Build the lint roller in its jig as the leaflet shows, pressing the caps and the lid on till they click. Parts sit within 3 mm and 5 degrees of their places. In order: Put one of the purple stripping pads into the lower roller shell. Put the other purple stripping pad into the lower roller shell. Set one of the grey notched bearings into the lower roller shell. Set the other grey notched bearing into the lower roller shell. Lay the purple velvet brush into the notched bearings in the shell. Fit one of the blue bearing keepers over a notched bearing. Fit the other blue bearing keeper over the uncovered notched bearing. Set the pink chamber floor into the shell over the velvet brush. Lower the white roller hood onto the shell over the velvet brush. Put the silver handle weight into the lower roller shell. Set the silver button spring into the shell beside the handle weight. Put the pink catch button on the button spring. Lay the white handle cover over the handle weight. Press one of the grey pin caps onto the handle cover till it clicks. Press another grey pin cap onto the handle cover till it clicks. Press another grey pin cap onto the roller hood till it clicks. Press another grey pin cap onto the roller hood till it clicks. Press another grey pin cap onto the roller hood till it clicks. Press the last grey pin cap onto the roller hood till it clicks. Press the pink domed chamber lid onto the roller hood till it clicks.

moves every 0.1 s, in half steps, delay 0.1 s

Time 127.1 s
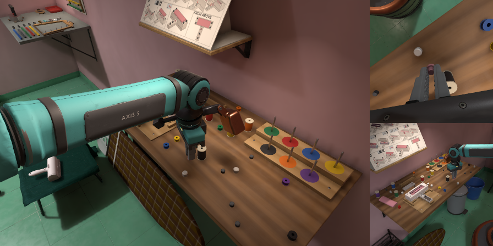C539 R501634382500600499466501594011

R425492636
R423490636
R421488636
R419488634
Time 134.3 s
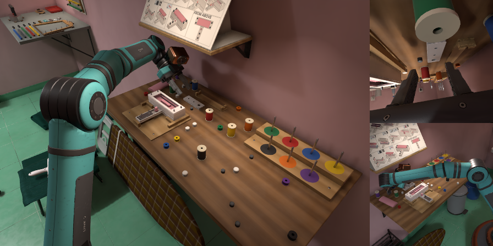C539 R498634475557564449566500575050

R514508499
R506502496
R502500496500504500500
hold
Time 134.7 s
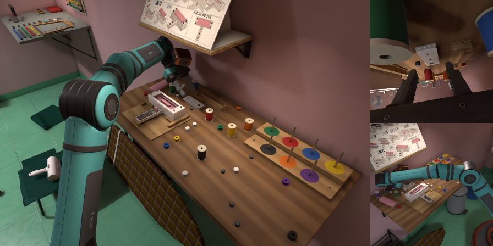C539 R501637476550563441576500565050

hold
hold
R513512481
R526528465
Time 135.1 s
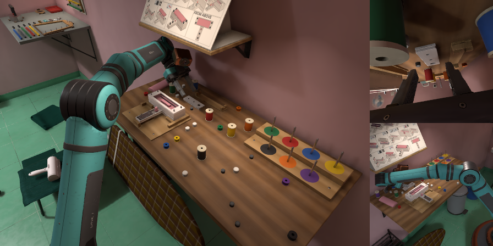C539 R502637476550563440577500564050

R534536456
R532536458
R523526471
R513516481
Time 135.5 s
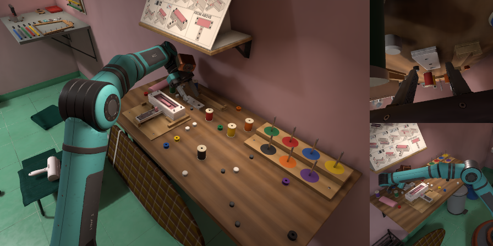C539 R506641471550563440577500564050

hold
hold
hold
R500496498500500500478
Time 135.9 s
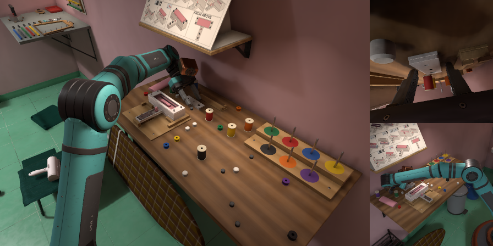C539 R507644469550563440577500564050

hold
hold
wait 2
R498486500502500500493
R494472504502498500500
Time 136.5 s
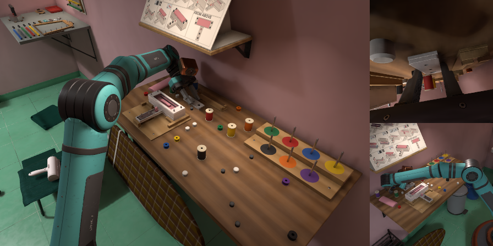C539 R507644469550563440577500564033

R483454515500490500504
R471440525498480498500
R456432530496466496500
R447432525496456494500
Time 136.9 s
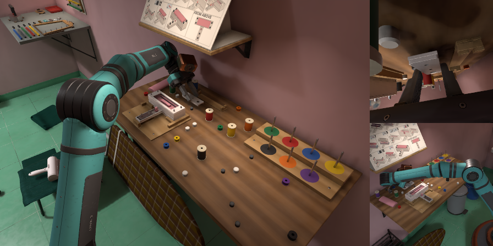C539 R506639470552563442574500567033

R444440505496450494500
R445452483498446496500
R448464461500444498500
R449472445500444500500
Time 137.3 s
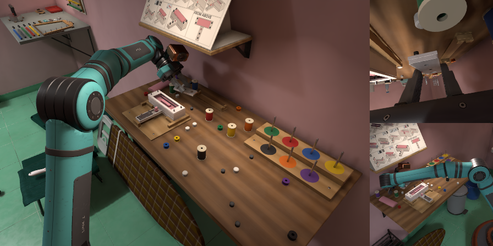C539 R498630473566560455557500582033

R449474439502444500500
R447474439502444502500
R447472443502444502500
R444470449502444502500
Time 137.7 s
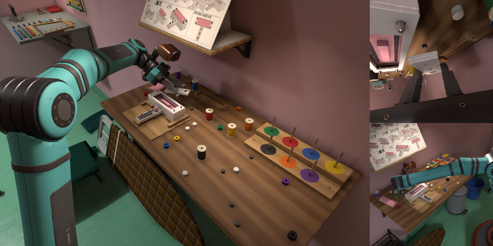C539 R490626465576560476531500595033

R442470453500444502500
R442470455500444502500
R442476453500444502500
R440484451500444500500
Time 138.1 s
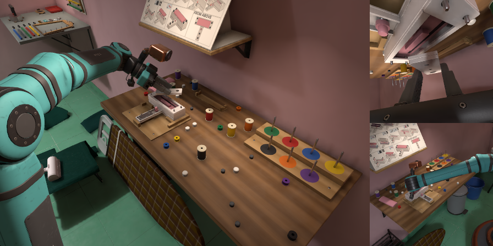C539 R482622458580560498502500600033

R440494449502444500500
R440504449502444500500
R440518449502444500500
R444528451500444500500
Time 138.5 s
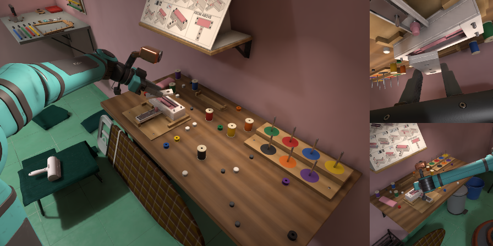C539 R473621451577560521473500596033

R450538457500446502500
R458542466498450504500
R471538477498458506500
R483530487498468506500
